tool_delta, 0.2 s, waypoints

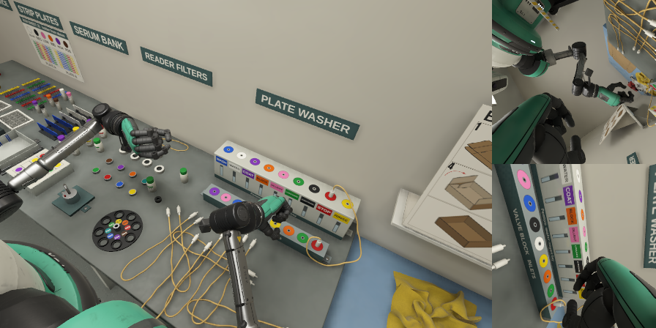R 133 618 392, 64 76 -12, 22 -3 98, 7, tips 18 31 107, 18 62 108, 7 43 74, -10 40 66, -21 39 59. L -160 476 546, 99 -10 4, -4 0 100, 6, tips 17 -32 106, 18 -62 108, 6 -44 74, -10 -40 66, -21 -39 59. Base. Camera 754, 5 70 71, 100 -7 0

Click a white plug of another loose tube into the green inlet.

R537487485524522533501t500500500i500501499m500500500r500500500l501500500 L500499500500501500499t500500500i500500500m500500499r500500500l500500500 B500500500
